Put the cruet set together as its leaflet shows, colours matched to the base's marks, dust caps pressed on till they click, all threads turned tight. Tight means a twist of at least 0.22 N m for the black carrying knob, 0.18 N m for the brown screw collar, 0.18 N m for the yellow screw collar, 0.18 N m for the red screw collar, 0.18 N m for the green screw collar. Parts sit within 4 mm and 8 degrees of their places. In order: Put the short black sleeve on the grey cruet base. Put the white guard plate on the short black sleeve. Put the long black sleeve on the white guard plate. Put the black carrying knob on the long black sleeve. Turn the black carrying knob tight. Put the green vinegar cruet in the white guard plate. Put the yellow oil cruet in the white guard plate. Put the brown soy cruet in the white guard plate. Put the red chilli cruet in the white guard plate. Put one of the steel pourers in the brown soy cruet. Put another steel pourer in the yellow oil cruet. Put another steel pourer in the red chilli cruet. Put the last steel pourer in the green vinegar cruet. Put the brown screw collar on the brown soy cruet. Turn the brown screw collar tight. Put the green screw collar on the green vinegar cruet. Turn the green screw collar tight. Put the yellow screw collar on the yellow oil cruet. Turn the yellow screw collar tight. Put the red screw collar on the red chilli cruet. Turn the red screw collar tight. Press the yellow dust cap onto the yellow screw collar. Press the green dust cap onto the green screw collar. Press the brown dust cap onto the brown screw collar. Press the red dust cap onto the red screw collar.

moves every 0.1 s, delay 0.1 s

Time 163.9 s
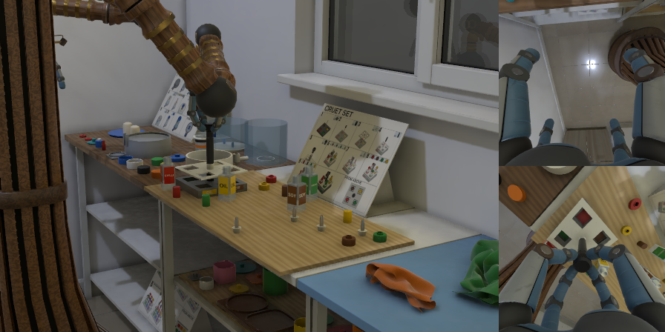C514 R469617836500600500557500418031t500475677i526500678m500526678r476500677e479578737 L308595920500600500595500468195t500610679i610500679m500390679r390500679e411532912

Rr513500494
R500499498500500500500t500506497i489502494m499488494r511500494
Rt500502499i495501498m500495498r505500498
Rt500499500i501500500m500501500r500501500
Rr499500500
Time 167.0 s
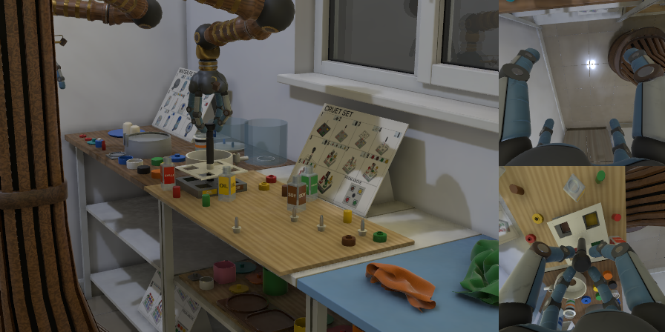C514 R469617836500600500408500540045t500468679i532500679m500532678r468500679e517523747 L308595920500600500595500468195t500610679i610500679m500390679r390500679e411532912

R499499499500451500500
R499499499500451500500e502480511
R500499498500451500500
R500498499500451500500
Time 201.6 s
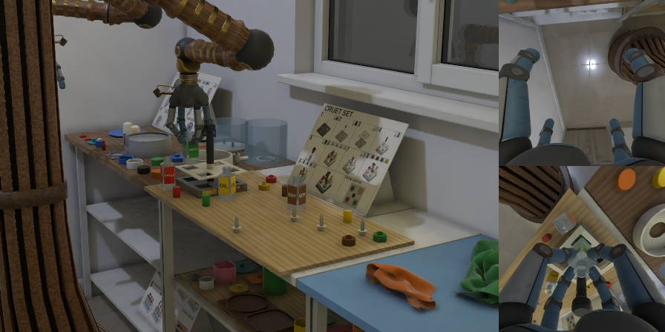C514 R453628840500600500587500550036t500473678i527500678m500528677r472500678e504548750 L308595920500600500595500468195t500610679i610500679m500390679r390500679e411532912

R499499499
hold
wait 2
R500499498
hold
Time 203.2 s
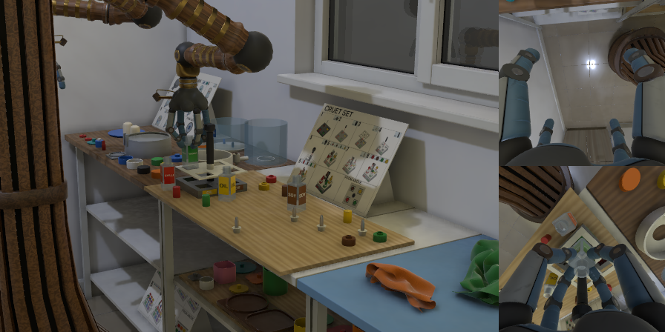C514 R453632840500600500586500551036t500473678i527500678m500528677r472500678e503549749 L308595920500600500595500468195t500610679i610500679m500390679r390500679e411532912

R500503499
R500504499
R499504499
R499504499
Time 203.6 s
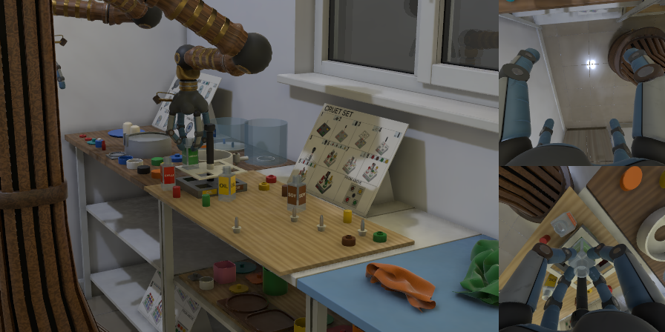C514 R453634840500600500586500551036t500473678i527500678m500528677r472500678e503550749 L308595920500600500595500468195t500610679i610500679m500390679r390500679e411532912

R500505498
R500505498e500499502
R499504498
R499503499t500514492m499482491
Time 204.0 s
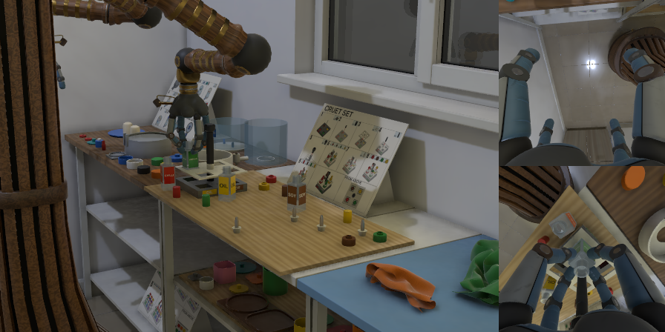C514 R453636840500600500586500551036t500473678i527500678m500528677r472500678e502551749 L308595920500600500595500468195t500610679i610500679m500390679r390500679e411532912

R499504499
R500504499
R500504499
R500504499
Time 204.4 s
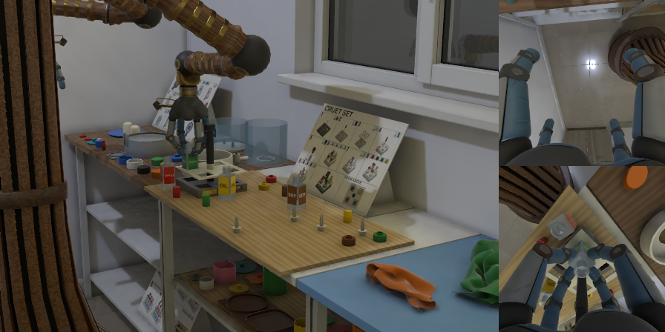C514 R453639840500600500586500551036t500473677i527500678m500529678r472500678e502552749 L308595920500600500595500468195t500610679i610500679m500390679r390500679e411532912

R500504499
R500503499
R500503498
R499503498
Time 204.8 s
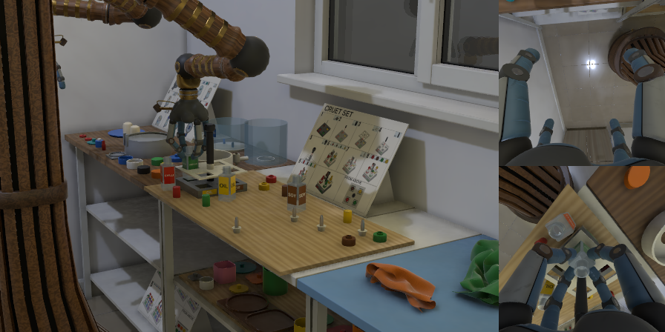C514 R453641840500600500586500551036t500473677i527500678m500529678r472500678e501553749 L308595920500600500595500468195t500610679i610500679m500390679r390500679e411532912

R499503498
R500504499
R500504499
R499503498
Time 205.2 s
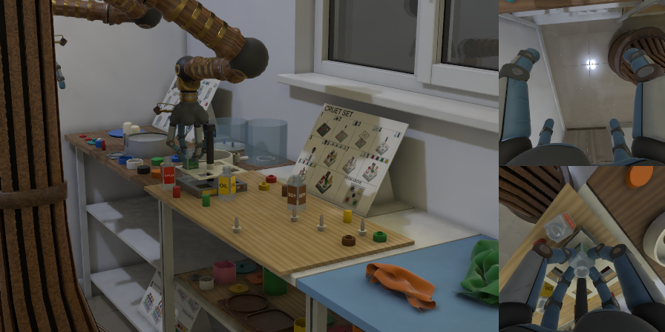C514 R453643840500600500586500551036t500473677i527500678m500529678r472500678e501553749 L308595920500600500595500468195t500610679i610500679m500390679r390500679e411532912

R499502498
hold
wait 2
R500500499t500507497i489500495m500490496r511500495
Rt500499500i499500500m500499500r501500500
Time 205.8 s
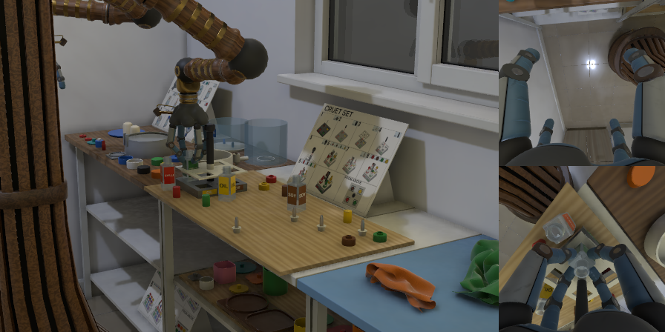C514 R453644840500600500586500551036t500473677i527500678m500529678r471500678e500554749 L308595920500600500595500468195t500610679i610500679m500390679r390500679e411532912

Ri501500500m500501500r499500500
Rt500499500i501500500m500501500r499500500
Rt500499499i502500499m500502499r498500499
Rt500498499i502500499m500502499r498500499
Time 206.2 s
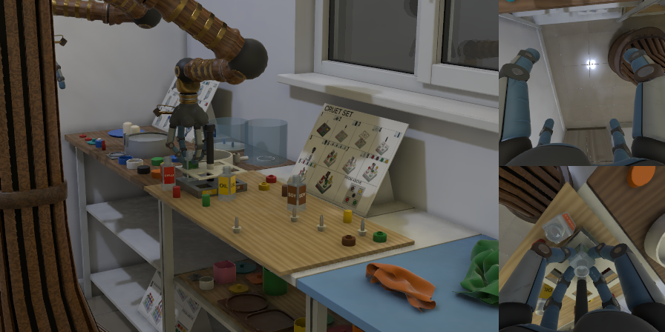C514 R453644840500600500586500551041t500471678i529500678m500531678r469500679e500554749 L308595920500600500595500468195t500610679i610500679m500390679r390500679e411532912

Rt500494500i507500500m500505500r495500500
Rt500494501i506500501
Rm500504501r496500501
Rt500498501i502500501
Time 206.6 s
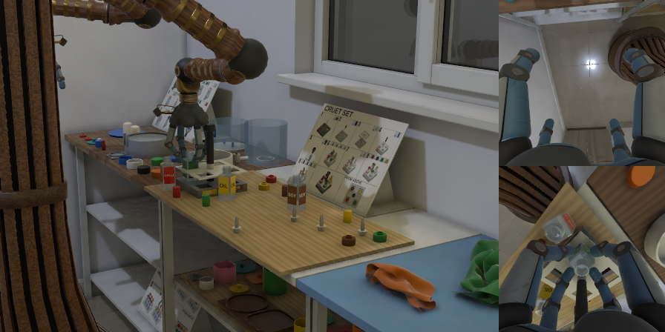C514 R453644840500600500586500551051t500465678i535500678m500535678r465500678e500554749 L308595920500600500595500468195t500610679i610500679m500390679r390500679e411532912

hold
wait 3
R499495499
R499487499e504493503
R500475498500499500500e508487503
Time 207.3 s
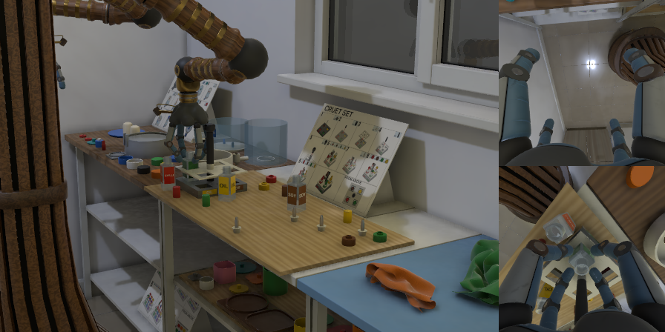C514 R453643840500600500586500551053t500464679i536500679m500536678r464500679e500554749 L308595920500600500595500468195t500610679i610500679m500390679r390500679e411532912

R500460498500496500500e511482504
R501452498500494500500e514478504
R502451495500492500500e515476503
R506455491499491500500e515476499
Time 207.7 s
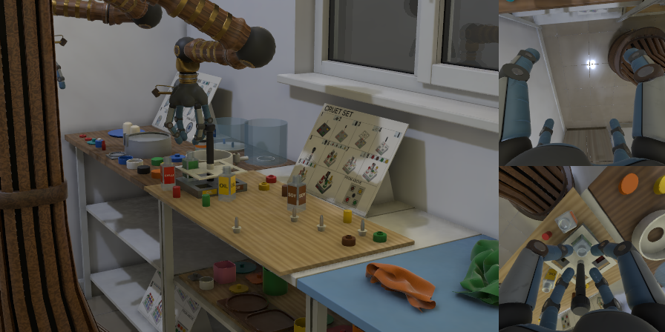C514 R453625839500600501582500557053t500464679i536500679m500536678r464500679e505546750 L308595920500600500595500468195t500610679i610500679m500390679r390500679e411532912

R510461487499491500500e514478493
R513468483499491500500e513481487
R516477479499492500500e513483480
R520485474500493500500e513484473
